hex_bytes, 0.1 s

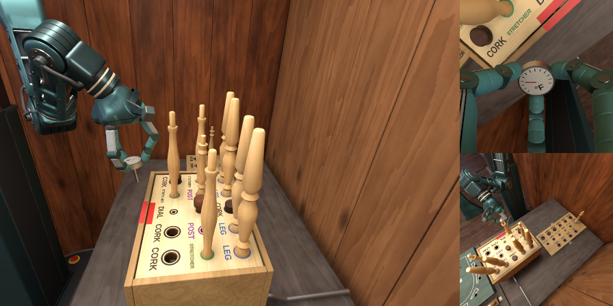R -197 259 464, 10 99 3, -89 11 -45, 36, tips 0 -27 152, 23 13 152, -23 13 152. Base. Camera 557, 3 44 90, 100 -8 0

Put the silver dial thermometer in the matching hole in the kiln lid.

9017E68067E27E37ADDA8800800800800800800800800800800800800
